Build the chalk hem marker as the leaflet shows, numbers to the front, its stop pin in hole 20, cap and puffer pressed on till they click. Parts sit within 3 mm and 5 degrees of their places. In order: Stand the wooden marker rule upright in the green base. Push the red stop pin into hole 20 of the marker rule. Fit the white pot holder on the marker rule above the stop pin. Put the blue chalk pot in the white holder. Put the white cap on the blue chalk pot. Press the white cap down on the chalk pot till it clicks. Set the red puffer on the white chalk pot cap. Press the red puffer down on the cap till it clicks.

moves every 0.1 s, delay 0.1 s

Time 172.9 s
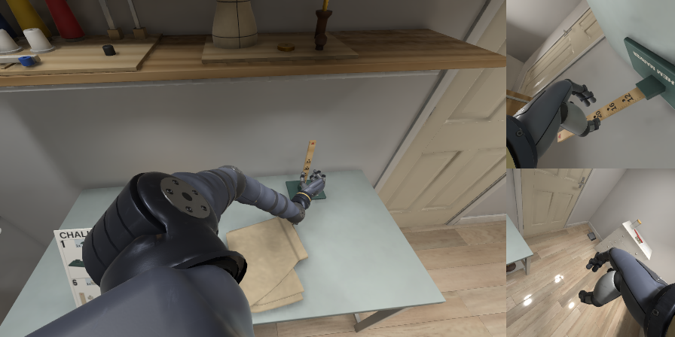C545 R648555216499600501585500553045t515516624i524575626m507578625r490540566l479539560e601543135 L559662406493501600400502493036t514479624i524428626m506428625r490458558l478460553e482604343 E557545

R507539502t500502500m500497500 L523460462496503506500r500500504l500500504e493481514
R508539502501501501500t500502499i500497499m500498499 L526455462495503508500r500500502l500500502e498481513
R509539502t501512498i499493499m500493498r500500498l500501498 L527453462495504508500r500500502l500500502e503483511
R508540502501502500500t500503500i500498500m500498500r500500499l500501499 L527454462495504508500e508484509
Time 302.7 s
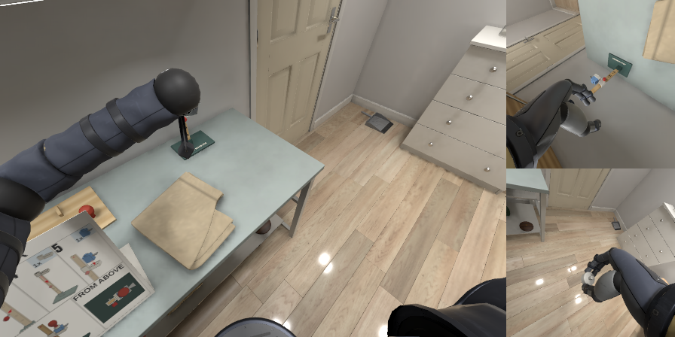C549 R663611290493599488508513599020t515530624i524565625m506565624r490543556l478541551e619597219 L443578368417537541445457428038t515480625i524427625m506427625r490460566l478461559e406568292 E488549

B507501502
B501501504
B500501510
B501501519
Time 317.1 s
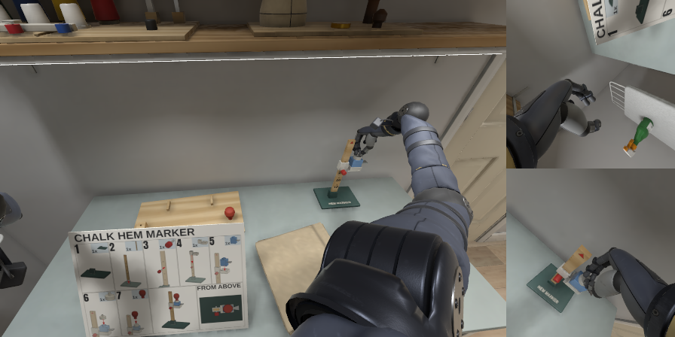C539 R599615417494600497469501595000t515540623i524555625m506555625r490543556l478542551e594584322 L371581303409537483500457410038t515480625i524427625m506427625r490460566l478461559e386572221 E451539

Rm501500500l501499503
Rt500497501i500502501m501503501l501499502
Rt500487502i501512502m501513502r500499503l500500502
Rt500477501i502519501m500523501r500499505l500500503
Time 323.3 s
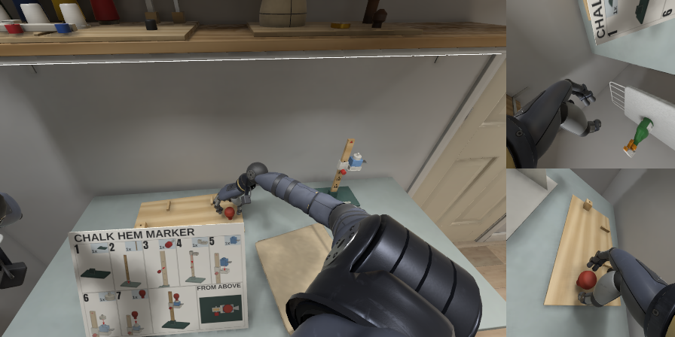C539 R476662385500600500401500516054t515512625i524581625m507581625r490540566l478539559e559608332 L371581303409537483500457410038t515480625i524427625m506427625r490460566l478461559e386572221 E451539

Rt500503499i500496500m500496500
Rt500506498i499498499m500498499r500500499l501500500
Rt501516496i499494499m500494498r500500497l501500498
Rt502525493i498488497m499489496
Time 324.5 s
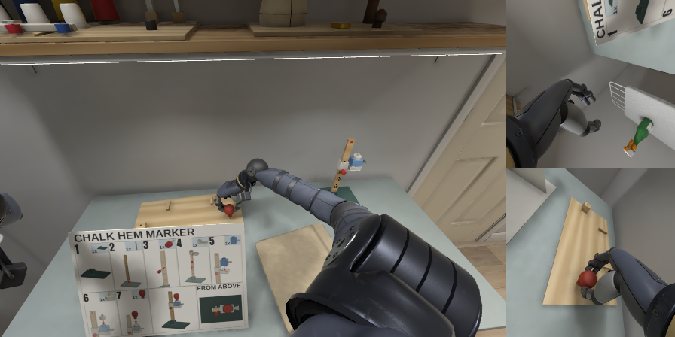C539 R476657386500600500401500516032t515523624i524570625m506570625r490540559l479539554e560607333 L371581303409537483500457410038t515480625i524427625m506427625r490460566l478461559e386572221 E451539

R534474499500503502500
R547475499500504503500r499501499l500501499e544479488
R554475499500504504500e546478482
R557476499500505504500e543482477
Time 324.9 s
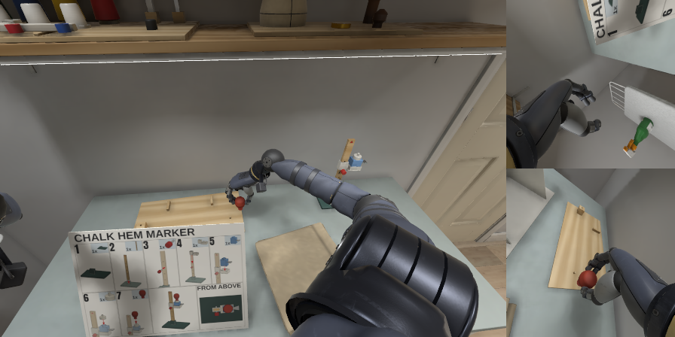C539 R490646385497600501402497519032t515523624i524570625m506570625r490541557l479541552e575599331 L371581303409537483500457410038t515480625i524427625m506427625r490460566l478461559e386572221 E451539

R558476500500506504500r500502499l500501499e537490471
R559477501499508504500e529499468
R560477502498509504500e522504467
R560478502498511504500
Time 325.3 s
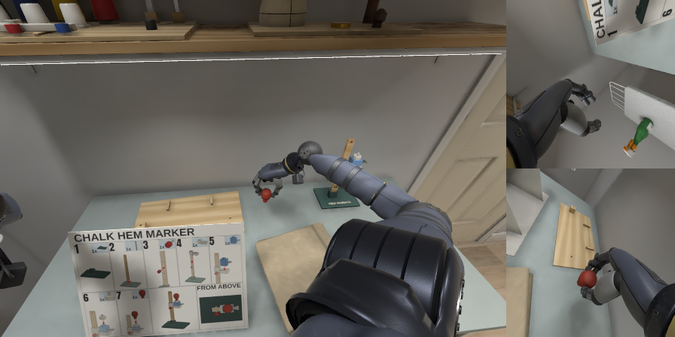C539 R514636386490600502405490528032t515523624i524570625m506570625r490543556l478542551e591594319 L371581303409537483500457410038t515480625i524427625m506427625r490460566l478461559e386572221 E451539

R560478502498513504500
R561478501498514504500
R561478501498515505500
R561479500498517505500
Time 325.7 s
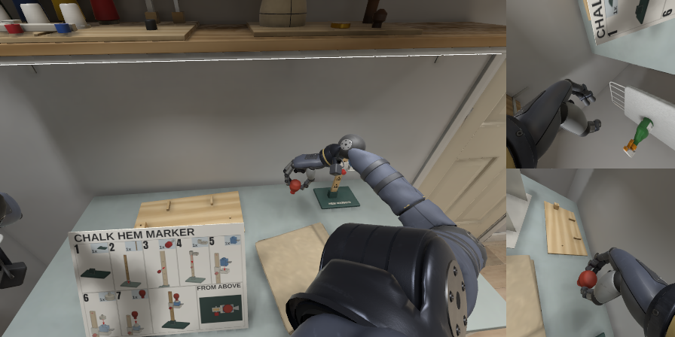C539 R539626387484599502412485545032t515523624i524570625m506570625r490543556l478542551e597597306 L371581303409537483500457410038t515480625i524427625m506427625r490460566l478461559e386572221 E451539

R561479500498518505500
R560479501498519504500
R560479502498519503500
R560479505498519502500
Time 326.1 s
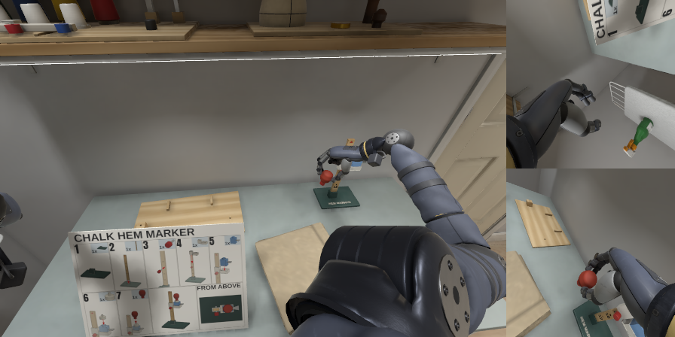C539 R565616388477597505428480566032t515523624i524570625m506570625r490543556l478542551e601597297 L371581303409537483500457410038t515480625i524427625m506427625r490460566l478461559e386572221 E451539

R557478511498519501500
R553478518497519499500
R545479528496518495500
R535480538494516493500e497475538
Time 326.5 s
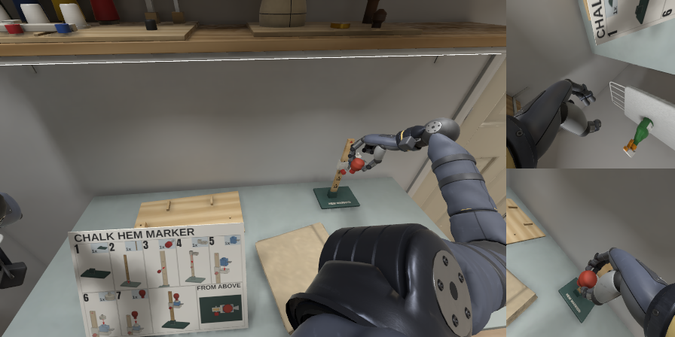C539 R589606393477597508449481584032t515523624i524570625m506570625r490543556l478542551e604591297 L371581303409537483500457410038t515480625i524427625m506427625r490460566l478461559e386572221 E451539

R521483547493512491500e490471550
R510489550493509491500
R502499540494507492500
R499506527496504494500
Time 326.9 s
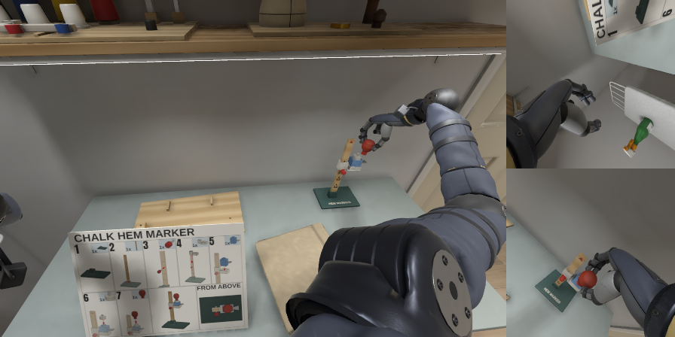C539 R599599411489599502464494593032t515523624i524570625m506570625r490543556l478542551e601578315 L371581303409537483499457410038t515480625i524427625m506427625r490460566l478461559e386572221 E451539

R499510513498502496500
R500511504
R501509500
R500504500
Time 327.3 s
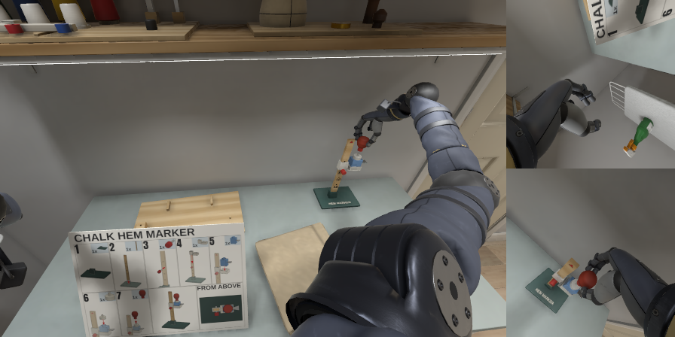C539 R599602418495600498467500594032t515523624i524570625m506570625r490543556l478542551e599573322 L371581303409537483500457410038t515480625i524427625m506427625r490460566l478461559e386572221 E451539

hold
hold
R500500499
hold
hold
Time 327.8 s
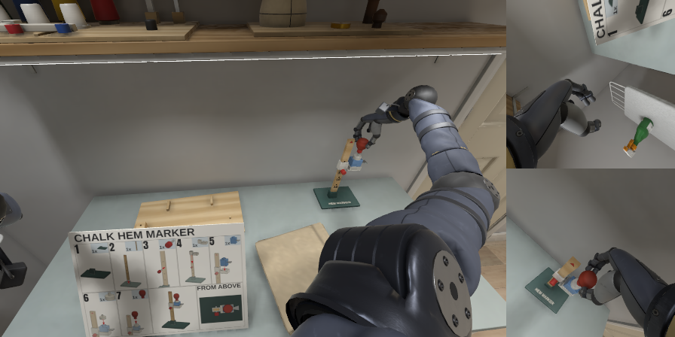C539 R599603418495600499467500594032t515523624i524570625m506570625r490543556l478542551e599574321 L371581303409537483500457410038t515480625i524427625m506427625r490460566l478461559e386572221 E451539

R500500500
hold
R500501500
R501502500501500501500
R501504500
R501506500501500501500
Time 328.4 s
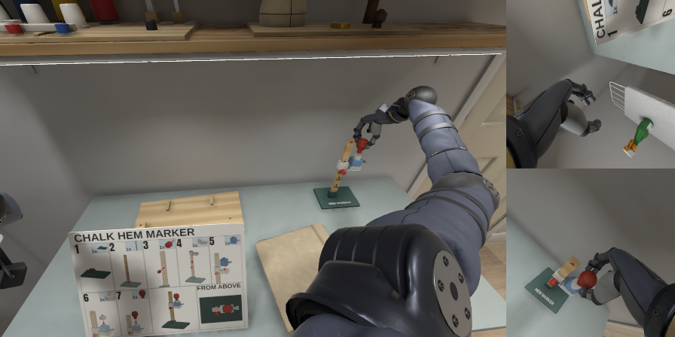C539 R599604418494600499467499594032t515523624i524570625m506570625r490543556l478542551e599574321 L371581303409537483500457410038t515480625i524427625m506427625r490460566l478461559e386572221 E451539

R500506500501500501500
R500506500
R500505500
R500505499
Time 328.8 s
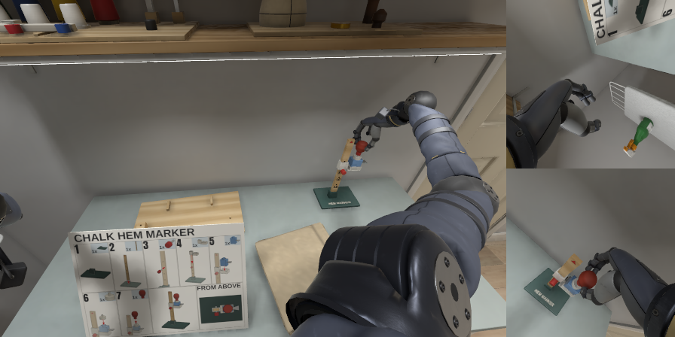C539 R599606418493600500467498594032t515523624i524570625m506570625r490543556l478542551e599575321 L371581303409537483500457410038t515480625i524427625m506427625r490460566l478461559e386572221 E451539

R500504499
hold
R500503500
hold
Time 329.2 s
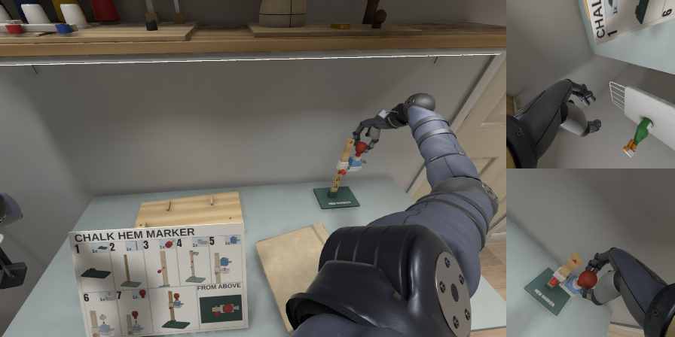C539 R599607419493600501467497594032t515523624i524570625m506570625r490543556l478542551e599576321 L371581303409537483500457410038t515480625i524427625m506427625r490460566l478461559e386572221 E451539

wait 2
Rt501512498i499494499m500495499
Rt500499500i500499500m500499500
Rt500499500i500502500m500501500
Rt500498500i500503500m500503500
Rt500498500i500504500m500504500
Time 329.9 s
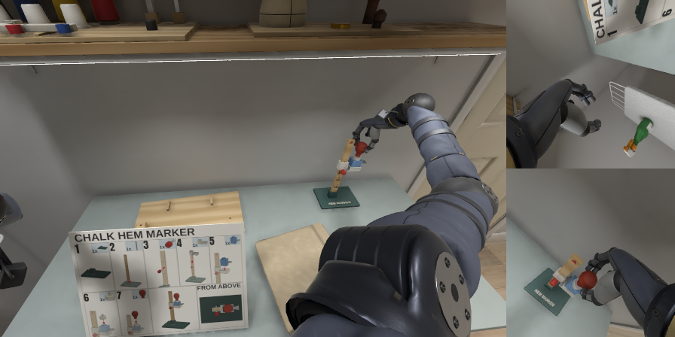C539 R599607419493600501467497594036t514520624i524572625m506571625r490543556l478542551e599576321 L371581303409537483500457410038t515480625i524427625m506427625r490460566l478461559e386572221 E451539

Rt500495500i500506500m500506500r500499502l500499501
Rt501496500i500504500r500497504l501497503
Rr500499505l500498504
Rm501501500r500499503l501499506
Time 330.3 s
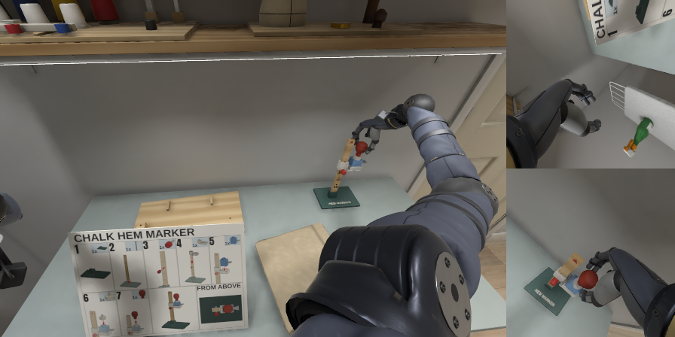C539 R599608418493600500467498594046t515516624i524577625m506578625r490541559l478540553e599576320 L371581303409537483500457410038t515480625i524427625m506427625r490460566l478461559e386572221 E451539

Rr500501504
R500499500l501500504
Rr500500503l500500502
R500496500
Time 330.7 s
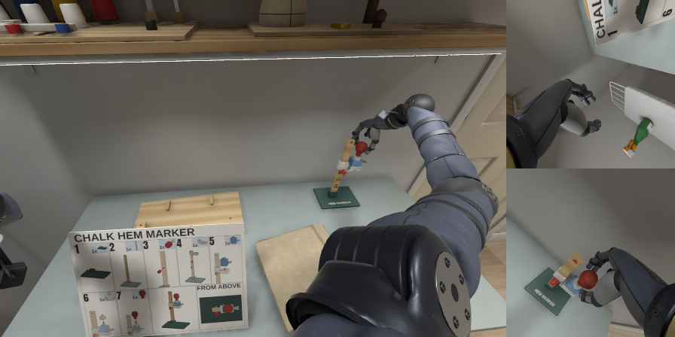C539 R599608418493600500467498594047t515516624i524578625m507578625r490542563l479540558e599576320 L371581303409537483500457410038t515480625i524427625m506427625r490460566l478461559e386572221 E451539

R501492500r500500502
R501488500r500499501
R501486500r500499501l501499501
R500486500r500499501
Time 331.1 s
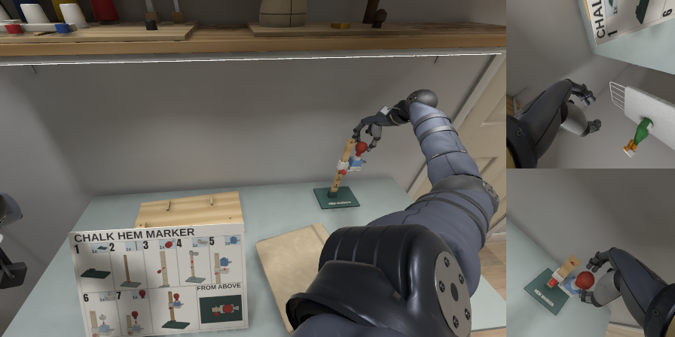C539 R600604418493600500467498594047t515516624i524578625m507578625r490541565l478540559e599575321 L371581303409537483500457410038t515480625i524427625m506427625r490460566l478461559e386572221 E451539

R500489500
R500494500
R500498500
hold
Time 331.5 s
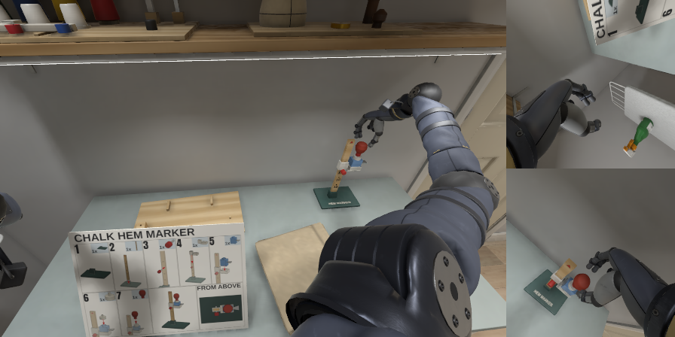C539 R600601419493600500467498594047t515516624i524578625m507578625r490540566l479539560e598573322 L371581303409537483500457410038t515480625i524427625m506427625r490460566l478461559e386572221 E451539

hold
Rt500508500i500492500m500492500
Rt500512500i500488500m500489500
R500500500499500500500t500511500i500488500m500488500
Rt500510500i500488500m500488500
R500500500499500500500t500509500i500495500m500493500
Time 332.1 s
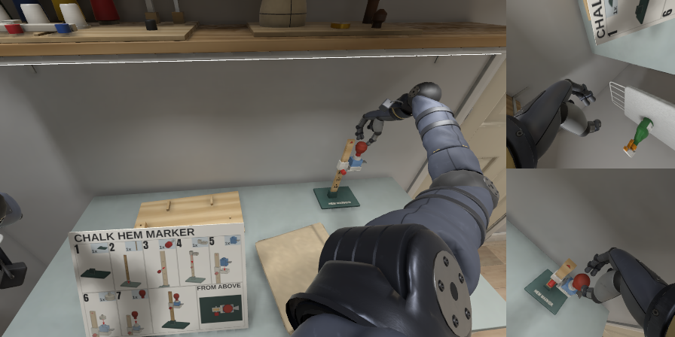C539 R600601419493600499467498594024t515527624i524565625m507566625r490540566l479539560e598573322 L371581303409537483500457410038t515480625i524427625m506427625r490460566l478461559e386572221 E451539

R500500500499500499500t500505500i500495500m500495500
R500500500498500499500t500503500i500497500m500497500
R500500500i500499500m500499500
R500501500499500500500t501509497i499495498m499495498r500500499l500501498
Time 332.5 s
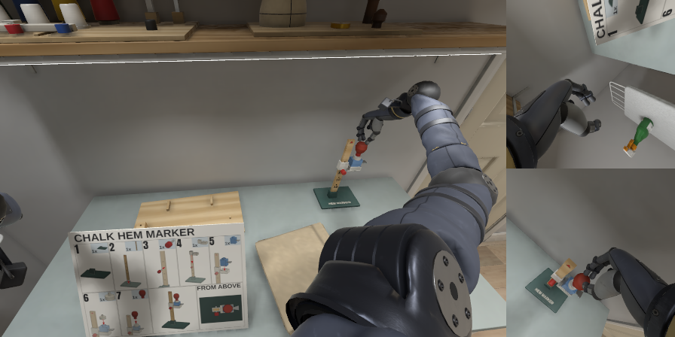C539 R600601419494600497467501595011t515533624i524559625m507559625r490540566l479539560e598572323 L371581303409537483500457410038t515480625i524427625m506427625r490460566l478461559e386572221 E451539

R500503500t500503499i499498499m500498499r499500500l500501500
R499505500t501510497i499494498m500495498r500500498l500501498
R499508499t501515494i499492497m500493497r500500497l500500497
R500512499499500500500t502517493i499491497m499492497
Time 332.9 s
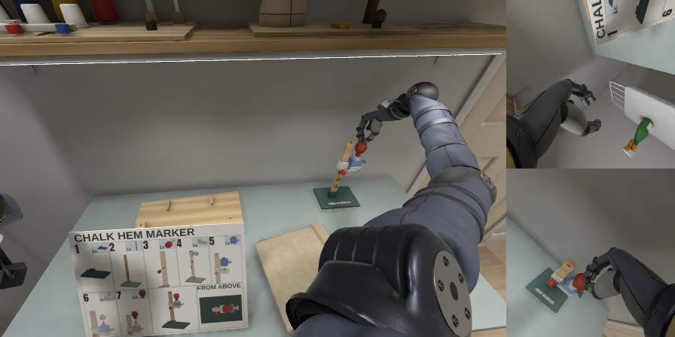C539 R599602419494600498467500594000t516540622i523554624m506554623r490540564l479540558e598572324 L371581303409537483500457410038t515480625i524427625m506427625r490460566l478461559e386572221 E451539

R501517499t502517493m499493497r500500497l501501498
R501521500t502512495i499495498m500497499r500500497l501501498
R502524500t502508497i499497499m500499500l501501498
R503526500t502505499i499499500m500501502r500500497l500500498
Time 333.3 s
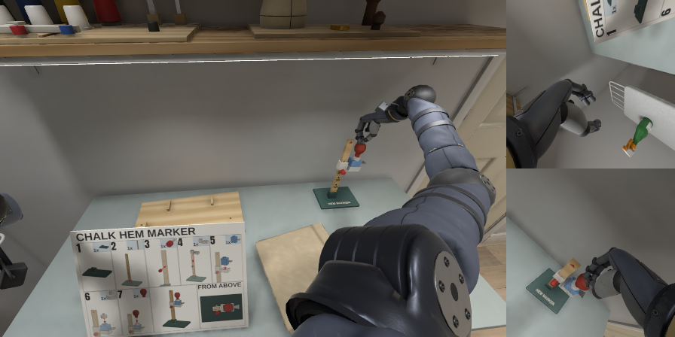C538 R599603420494600499467499594000t515545620i523552623m506551621r490540561l479540555e598573325 L371581304409537483499457410038t515480625i524427625m506427625r490460566l478461559e387572222 E451539

R504528501t502502500i499500500m500502502l500500498
Rt502501500r500501497l500500498
Rt501500501i500500501m501504504l500501498
Rt501502500i500499500
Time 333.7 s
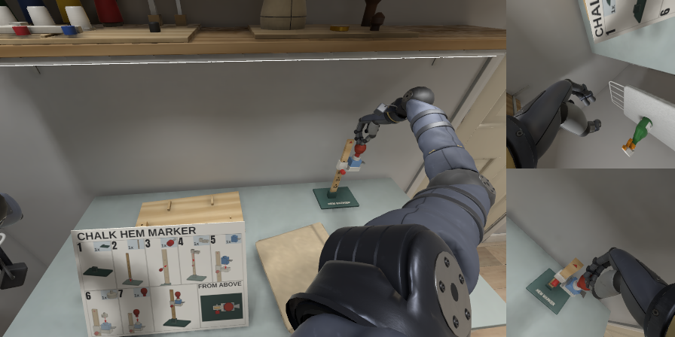C538 R599603421495600499467499594000t515543621i523553623m505549619r490541558l479541552e599573325 L371581304409537483499457409038t515480625i524427625m506427625r490460566l478461559e387572223 E451539

Rt502507498i500497499m500502503r500501499l500501499
Rt501506498i499498499m500503503
R506523502t501498501i500505501m501510505r500500501l500500501
R505518502t500482503i502518502m501522506r500499503l501498503
R505511502t500471504i502524502m501528506r500499508l501498505
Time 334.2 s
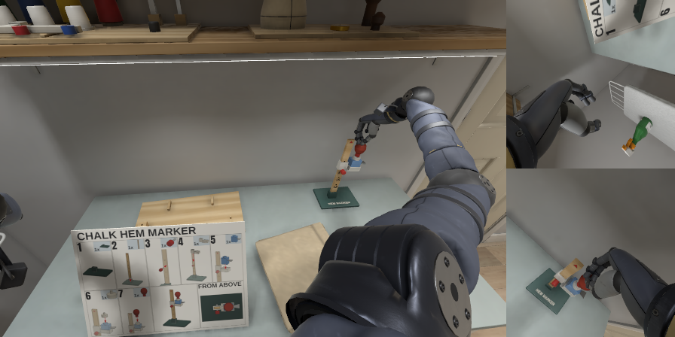C538 R599603420495600499467499594000t515543621i523553623m505549619r490541557l478542551e598573325 L371581304409537483499457410038t515480625i524427625m506427625r490460566l478461559e387572223 E451539

R505503502t499470503i501525503m501528507l500499504
R504499502t500483501i500522501m501532507l500499503
R502496502t500494500i499508500m500528505r500500502l500500502
R501500501i500502500m500526503r500500502
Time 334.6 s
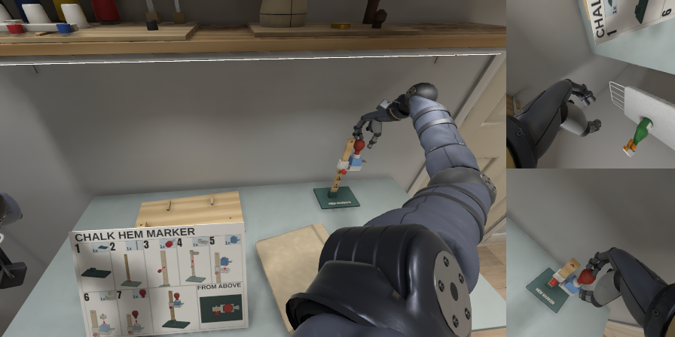C539 R599602419494600497467501594046t515513625i524579626m506570622r490540564l478540557e598572324 L371581303409537483500457410038t515480625i524427625m506427625r490460566l478461559e386572221 E451539

R500507500i500498500m500511501l500500502
R499511499m500493500
R499513499m500488500
R499511499
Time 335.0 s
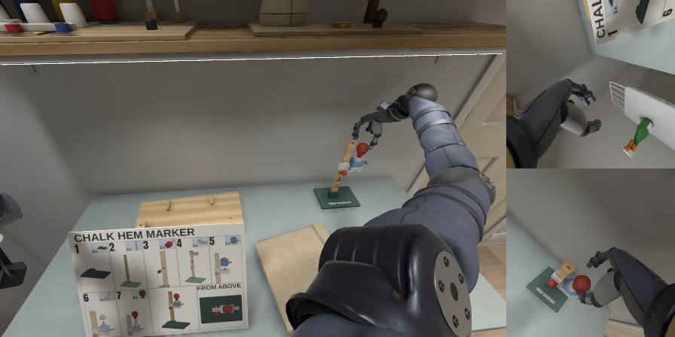C539 R599604419494600496467502594059t515512624i524581625m506591626r490540566l478539559e598572323 L371581303409537483500457410038t515480625i524427625m506427625r490460566l478461559e386572221 E451539

R500507500m500496500
R500503500m500498500
hold
hold
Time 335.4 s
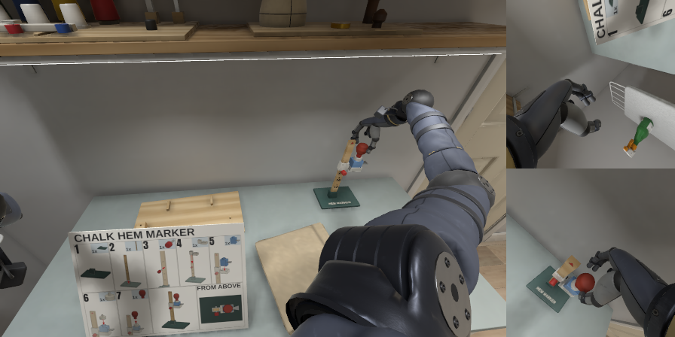C539 R599607419494600496467502594054t515512625i524581625m506582626r490540566l478539559e598574323 L371581303409537483500457410038t515480625i524427625m506427625r490460566l478461559e386572221 E451539

hold
Rt500508500i500492500m500491500
R500501499501500500500t500512500i500488500m500488500
R500501498t500507500i500493500m500496500
R500500497502500500500t500505499m500498499r500500499
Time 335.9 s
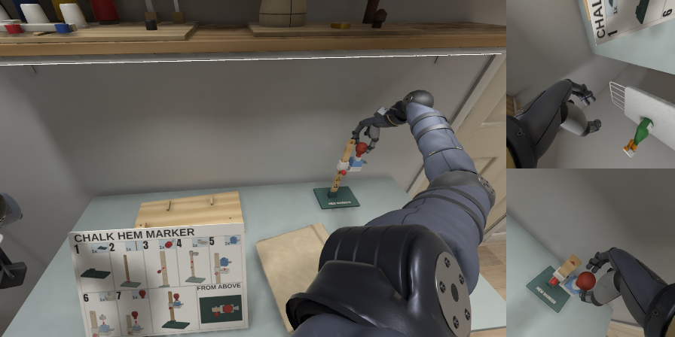C539 R599607419494600497467501594040t515518625i524574626m506574626r490540566l478539559e598574322 L371581303409537483500457410038t515480625i524427625m506427625r490460566l478461559e386572221 E451539

R500500496t501510498i499496499m500496498r500500497l501500498
R500500496502500500500t501515496i499492498m500492497
R500499497t501513497m500493498r500500497l501501497
R500498497501500500500t501514497i499491498m500492498r500500497
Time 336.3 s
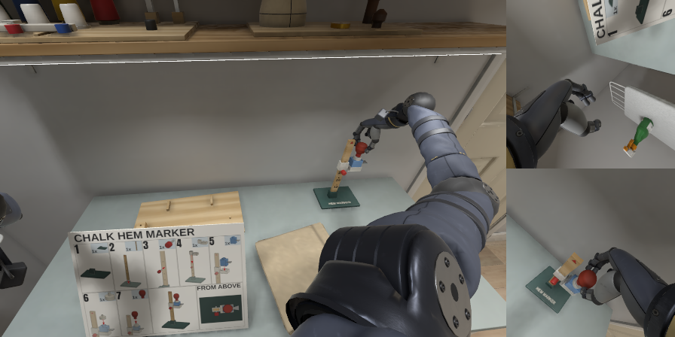C539 R599607417494600499467499594034t515522624i524572625m506571625r490540564l479539558e599576320 L371581303409537483500457410038t515480625i524427625m506427625r490460566l478461559e386572221 E451539

R500497498l500500498
R500496499r500500497l500500498
R500496500l500500498
R500497500m500494498r499500497l500501498
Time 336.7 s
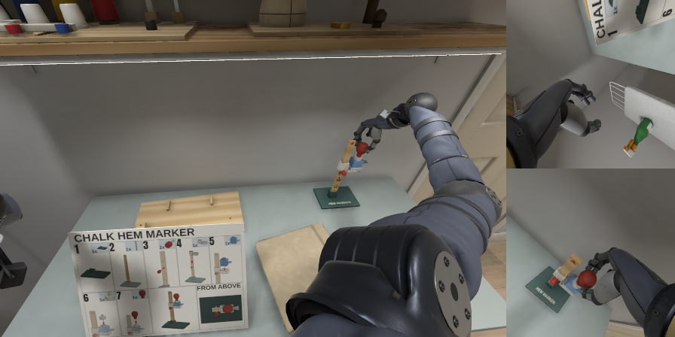C539 R599607417494600500467498594034t515522624i524572625m506570625r491540561l479540555e599577319 L371581303409537483500457410038t515480625i524427625m506427625r490460566l478461559e386572221 E451539

hold
Rr500501498l500501498
hold
hold
R500500500r500501499l500501499
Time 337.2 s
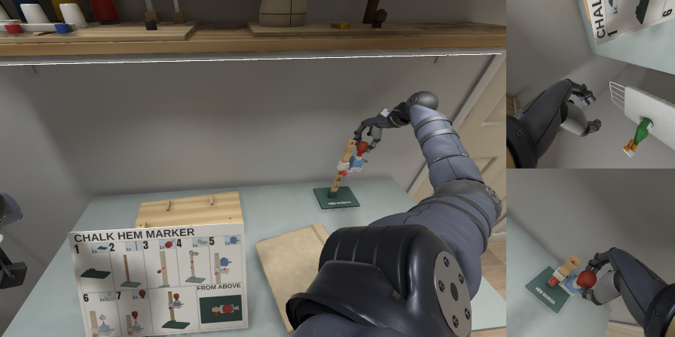C539 R600606417494600500467498594034t515522624i524572625m506570625r490541557l478541552e599576319 L371581303409537483500457410038t515480625i524427625m506427625r490460566l478461559e386572221 E451539

R499502500
R499503500
R500504499r499501499
R500503499
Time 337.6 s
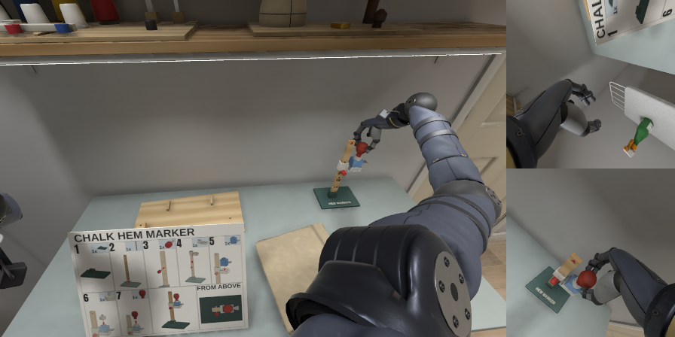C539 R599607417494600500467498594034t515522624i524572625m506570625r490542557l478542551e599577319 L371581303409537483500457410038t515480625i524427625m506427625r490460566l478461559e386572221 E451539

hold
R500501500
hold
hold
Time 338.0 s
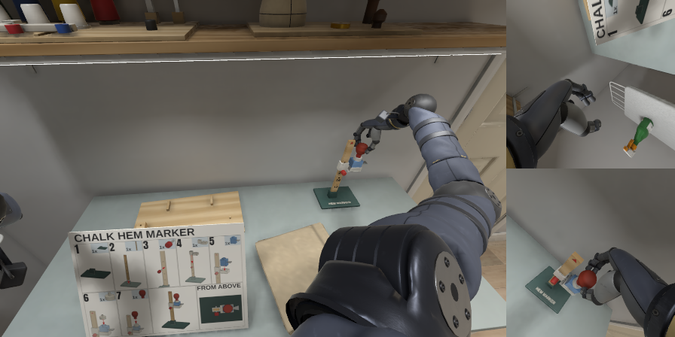C539 R599608417494600500467498594034t515522624i524571625m506570625r490542556l478542551e599577319 L371581303409537483500457410038t515480625i524427625m506427625r490460566l478461559e386572221 E451539

Rt501511498i499494499m500495499
Rt500504500i500498500m500498500
Rt500499500i500501500m500501500
Rt500498500i500502500m500502500
Rt500497500i500504500m500504500
Rt500496500i500504500m500504500
Rt500489500i500511500m500512500r500500503l501498503
